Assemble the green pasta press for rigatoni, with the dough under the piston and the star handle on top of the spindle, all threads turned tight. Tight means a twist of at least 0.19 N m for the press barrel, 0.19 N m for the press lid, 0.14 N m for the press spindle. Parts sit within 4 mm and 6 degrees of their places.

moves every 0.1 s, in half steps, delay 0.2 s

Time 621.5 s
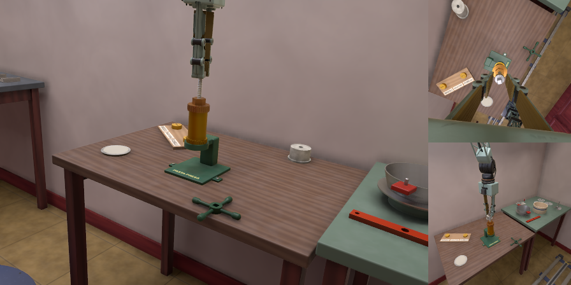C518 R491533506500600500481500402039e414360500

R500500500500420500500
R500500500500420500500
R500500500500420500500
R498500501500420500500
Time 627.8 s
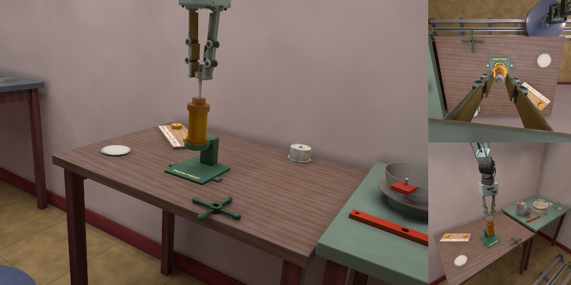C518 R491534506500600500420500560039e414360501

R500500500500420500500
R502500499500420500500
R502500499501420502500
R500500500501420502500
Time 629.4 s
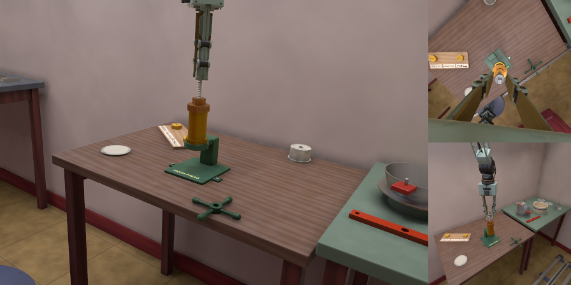C518 R491534507500600500527500404039e414360501

R500500500500420500500
R500500500500420500500
R500500500500420500500
R500500500500420500500
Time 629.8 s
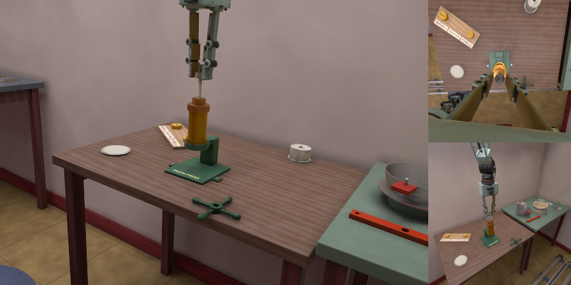C518 R491534507500600500578500437039e414360501

R500500500500420500500
R500500500500426500500
R500500500500440500500
R500500500500458500481
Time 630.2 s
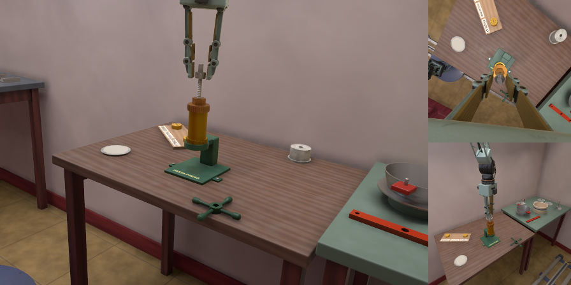C518 R491534507500600500600500494039e414360501

R500500500500480500500
hold
hold
hold
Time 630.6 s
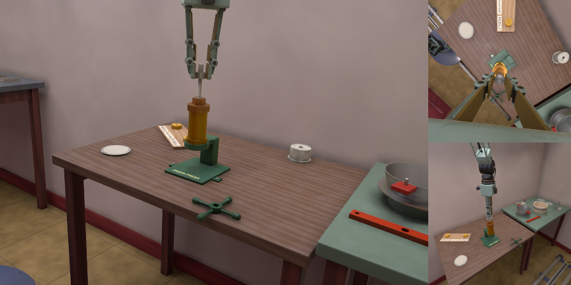C518 R491534507500600500598500520028e414360501

hold
hold
R500500500500500500490
hold
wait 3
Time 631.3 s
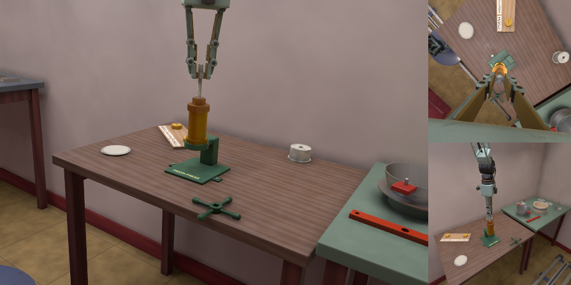C518 R491534507500600500598500520027e415360501

hold
R500500500500528500500
R500500500500558500500
R499500498500572500500
R499500498500578500500
R500500500500578500500
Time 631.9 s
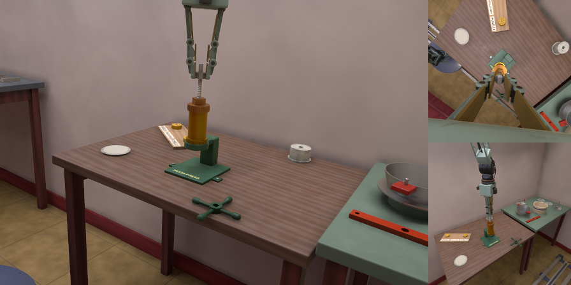C518 R491535507500600500600500498027e415360501

R500500500500580500500
R500500500500580500500
R500500500500580500500
R500500500500580500500
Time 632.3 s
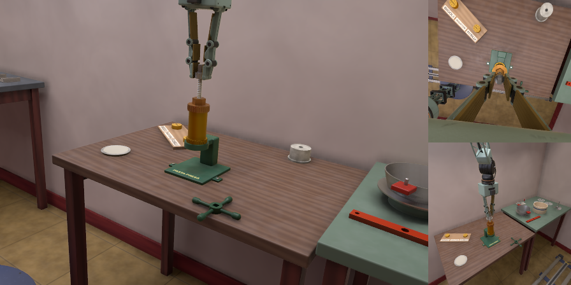C518 R491535507500600500581500442027e415361501

R499500498500580500500
R499500498500580500500
R500500500500580500500
R500500500500580500500
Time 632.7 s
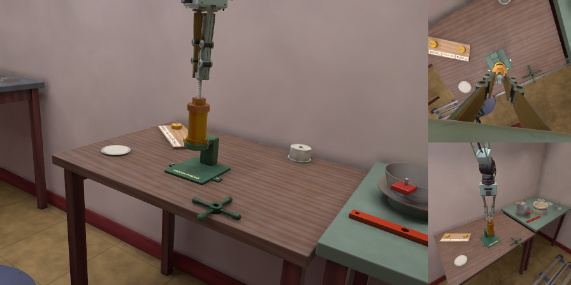C518 R491535506500600500532500405027e415361500

R500500500500580500500
R500500500500580500500
R500500500500580500500
R500500500500578500500
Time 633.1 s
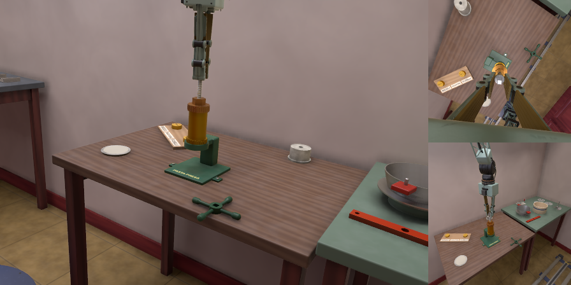C518 R491535506500600500472500404027e415361500

R500500500500580500500
R500498500500580500500
R500498500500580500500
R500498500500580500500
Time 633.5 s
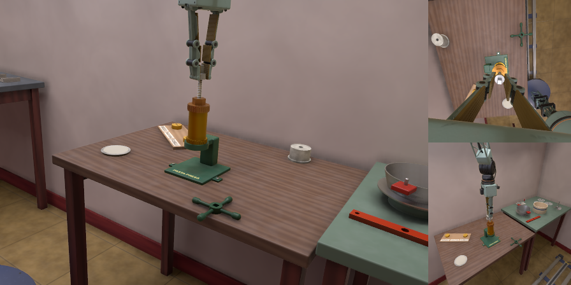C518 R491535506500600500421500438027e415361500

R500498500500580500500
R500498500500580500500
R500498500500580500500
R500498500500580500500
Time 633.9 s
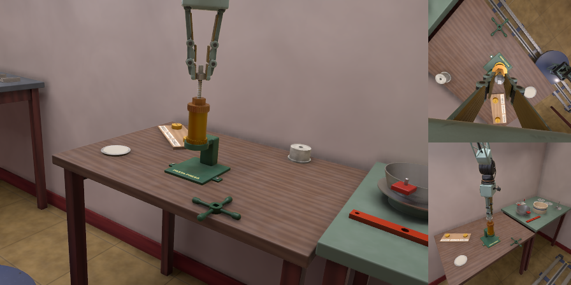C518 R491535506500600500400500495027e415361501

R500498500500580500500
R500498500500580500500
R500498500500580500500
R500498500500572500500
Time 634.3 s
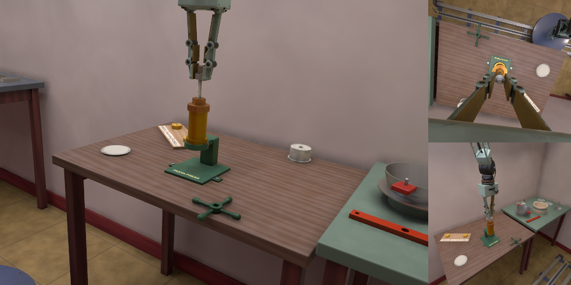C518 R491535506500600500416500554027e415361501

R500500500500562500513
R500500500500540500500
R500500500500516500500
hold
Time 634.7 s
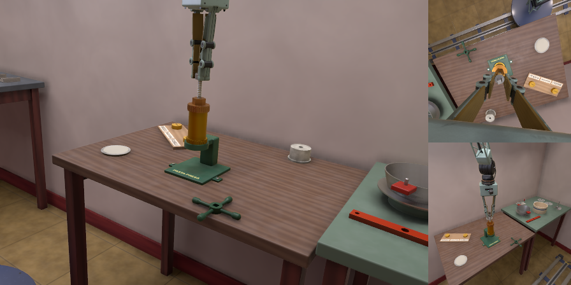C518 R491535506500600500455500589028e415361501

hold
hold
R500474500
R500446500
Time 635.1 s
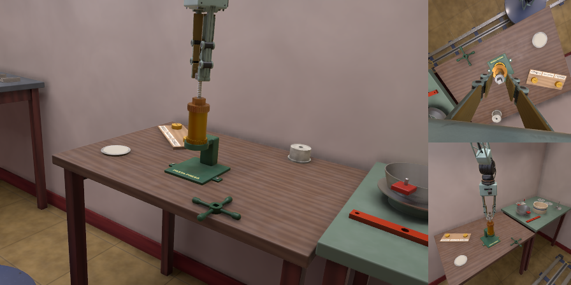C518 R491535506500600500461500592041e415361501

R498426496
R502428490500502500521
R509452467
R516486442501504502500
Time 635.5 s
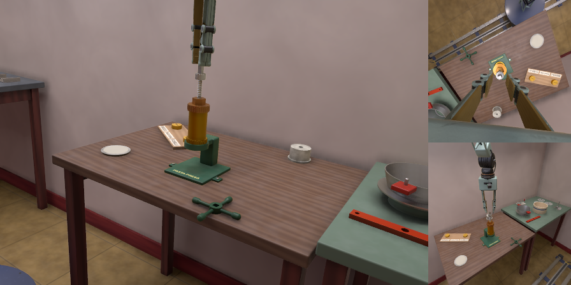C518 R491523506501600500462500592041e409356500

R526530418501506502500
R528560402500508500500
R528580402500508500500
R525590405497508499500
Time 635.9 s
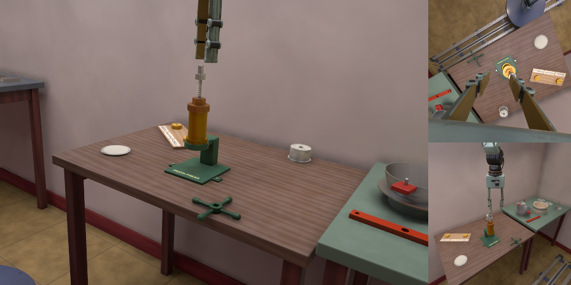C518 R495521495500600500464500593062e409356493

R524596412497508499500
R522600418497506497500
R520604423497506497500
R519610430497508497500
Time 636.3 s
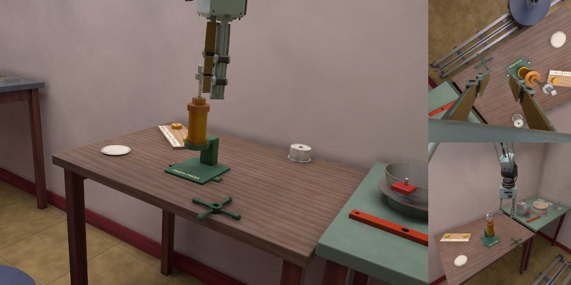C518 R501542472499600502471498596062e422368481

R519614434497508497500
R516616442497508497500
R512620453496508495500
R510620463498506495500
